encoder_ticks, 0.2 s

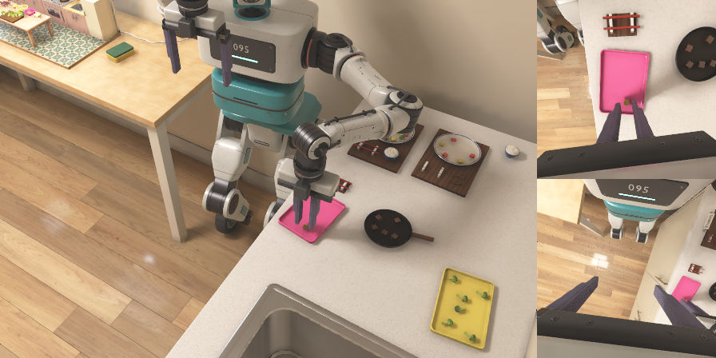R joints 151 3 -114 69 -28 100 -122, 373 4 278, 0 0 -100, 0 100 0, 128. L joints 95 52 -79 84 91 -105 29, 512 337 38, 0 1 -100, 5 100 1, 25. Torso joints 287. Base. Camera 1239 559 991, -63 -27 -73, -40 92 0
3764,2082,753,2832,1728,3181,659,128,3123,2639,1146,3001,3083,856,2382,25,287,0,0,2048

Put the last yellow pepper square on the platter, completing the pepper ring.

3764,2082,753,2832,1728,3181,659,128,3121,2642,1148,3000,3085,860,2380,25,287,0,0,2048
